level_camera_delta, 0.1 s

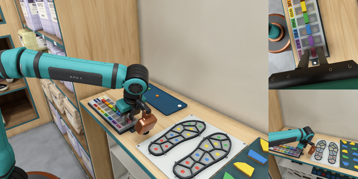R -62 487 682, -22 93 30, 81 0 58, 26. Camera 523, -3 46 89, 100 7 0

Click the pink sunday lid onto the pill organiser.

R499492501500500500505
